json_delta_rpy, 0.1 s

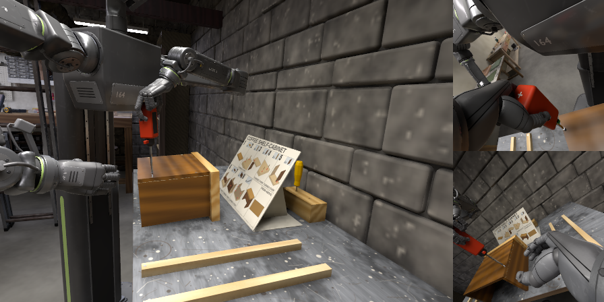R 283 -280 248, -47 85 -22, 88 45 -13, 30, tips 12 18 104, 18 61 105, 3 61 106, -10 62 102, -23 63 92. L 240 -63 353, -3 5 -100, 48 88 3, 31, tips 34 -19 103, 15 -67 105, 4 -58 103, -9 -36 47, -18 -35 42. Base. Camera 740 -671 406, -37 91 -19, 92 39 5

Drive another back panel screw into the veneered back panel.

{"left": {"position": {"x": -0.1, "y": 0.0, "z": -2.0}, "grip": 0.20}}
